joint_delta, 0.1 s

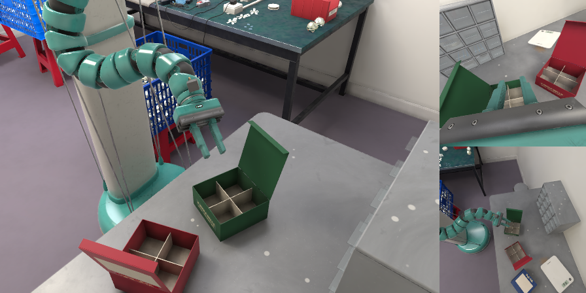R joints -14 -5 10 33 -27 -26 -133, 584 -247 206, 77 -41 -49, -43 -90 7, 30. Torso joints 837. Camera 951 -724 728, -45 62 -65, 81 59 0

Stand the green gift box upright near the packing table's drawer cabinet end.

R562490492501585508454500 T501
